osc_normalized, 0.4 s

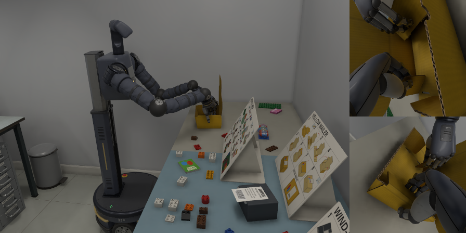R 598 -83 55, 19 -3 -98, 2 100 -2, 46, tips 15 19 124, 20 80 125, 4 80 124, -12 73 122, -27 75 109. L 632 89 53, 51 24 -83, -44 90 -1, 0, tips 15 -45 121, 19 -57 125, 3 -54 124, -13 -52 120, -28 -53 109. Base. Camera 549 -1776 726, -9 93 -36, 100 8 -5

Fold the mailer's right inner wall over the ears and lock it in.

[0.001, -0.023, -0.002, 0.000, 0.000, 0.000, 0.36, 0.000, 0.000, 0.000, 0.000, 0.000, 0.000, 0.000, 0.000, 0.000, 0.000, -0.007, -0.003, 0.000, 0.000, 0.000, 0.000, 0.000, 0.000, 0.000, 0.000, 0.000, 1.00, 0.000, 0.000, 0.000, 0.000, 0.000, 0.000, 0.000, 0.000, 0.000, 0.000, 0.000, 0.000, 0.000, 0.000, 0.000, 0.000, 0.000, 0.000]
